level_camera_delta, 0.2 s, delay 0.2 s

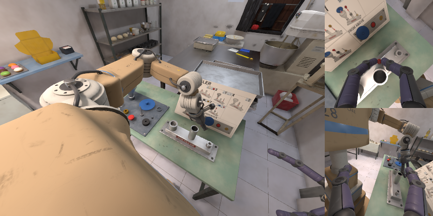R 308 342 58, -91 14 39, 36 -16 92, 126, tips 0 -74 146, 0 74 147. L 214 495 341, 45 88 14, 29 0 -96, 7, tips 0 13 146, 0 -11 146. Base. Head 54 47. Camera 1438, 0 73 69, 100 0 0

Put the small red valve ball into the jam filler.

R500500500500500500500 L527495464500501500493t500495498i500507497 B500500500
